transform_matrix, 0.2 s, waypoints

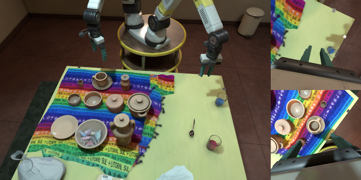R 561 114 280, 0 0 -100, 0 -100 0, 110. L 145 645 239, -1 0 -100, -80 60 0, 33. Camera 976 1029 1089, -39 -51 -77, -78 62 -2
right matrix: 1.000 0.001 -0.002 0.561 0.001 -1.000 -0.001 0.114 -0.002 0.001 -1.000 0.280; gripper: 0.110
left matrix: -0.603 -0.798 -0.006 0.145 -0.798 0.603 -0.001 0.645 0.004 0.004 -1.000 0.239; gripper: 0.033

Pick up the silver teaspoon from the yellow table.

right matrix: 1.000 0.001 -0.001 0.561 0.001 -1.000 -0.001 0.114 -0.001 0.001 -1.000 0.281
left matrix: -0.088 -0.996 -0.003 0.177 -0.996 0.088 -0.004 0.671 0.005 0.003 -1.000 0.221
